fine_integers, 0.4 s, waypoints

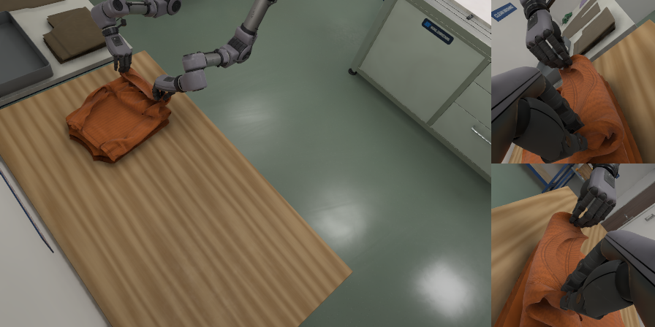R 521 -105 155, 19 19 -96, 11 97 21, 0, tips 15 39 125, 21 52 126, 5 50 127, -11 47 122, -28 48 110. L 512 104 155, 19 -18 -96, -12 97 -21, 1, tips 15 -33 125, 21 -49 125, 5 -49 126, -11 -48 122, -28 -49 109. Base. Camera 1238 895 1362, -50 -24 -84, -63 76 16
52085,-10539,15453,1980,29389,3015,0,1497,3877,12546,2085,5243,12611,500,4971,12716,-1075,4701,12153,-2827,4809,10958,51164,10436,15502,-2097,29366,-2960,58,1458,-3349,12519,2054,-4883,12511,500,-4932,12642,-1084,-4805,12179,-2842,-4870,10882,0,0,0

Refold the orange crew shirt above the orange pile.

52886,-10504,14491,1669,30124,2569,0,1881,7111,11063,1977,3540,11877,500,3844,12108,-1118,4728,12152,-2869,4882,10955,51910,10428,14520,-1804,30129,-2470,0,1886,-6563,11147,1874,-3206,11768,500,-3968,12116,-1032,-4745,12205,-2884,-4857,10883,5,-1,0
